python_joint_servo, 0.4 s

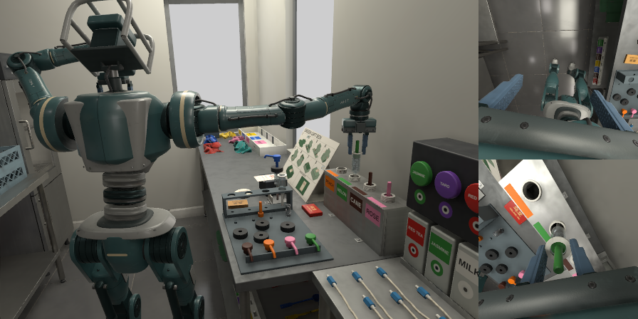R joints 93 89 -80 35 79 -98 -50, 233 -791 281, 0 1 -100, -9 -100 -1, 37. L joints 142 41 -102 111 135 -98 70, 322 144 487, 0 0 -100, 0 -100 0, 110. Torso joints 473. Base. Camera -915 -454 595, 96 9 -28, 8 -100 -5
right.servo_j([1.625, 1.550, -1.393, 0.611, 1.385, -1.709, -0.865])
right.gripper.move(0.037)
left.servo_j([2.480, 0.709, -1.777, 1.943, 2.349, -1.705, 1.214])
left.gripper.move(0.110)
torso.move(0.473)
base.move(0.000, 0.000, 0.000)

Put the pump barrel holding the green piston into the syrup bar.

right.servo_j([1.517, 1.576, -1.472, 0.650, 1.539, -1.603, -0.840])
